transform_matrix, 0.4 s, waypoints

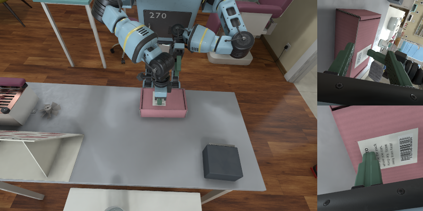R 594 -25 97, 4 1 -100, -100 -3 -4, 0. L 436 59 146, 90 1 -44, 44 1 90, 55. Base. Camera 1061 -42 693, -60 2 -80, -3 100 4
right matrix: 0.033 -0.999 0.040 0.594 -0.999 -0.033 0.007 -0.025 -0.005 -0.040 -0.999 0.097; gripper: 0.000
left matrix: -0.015 0.435 0.900 0.436 1.000 0.013 0.011 0.059 -0.007 0.900 -0.436 0.146; gripper: 0.055
base: 0.000 0.000 0.000

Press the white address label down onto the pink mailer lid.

right matrix: 0.035 -0.999 0.036 0.573 -0.999 -0.034 0.007 -0.026 -0.005 -0.036 -0.999 0.102
left matrix: -0.022 0.438 0.899 0.438 1.000 0.014 0.017 0.059 -0.005 0.899 -0.438 0.145
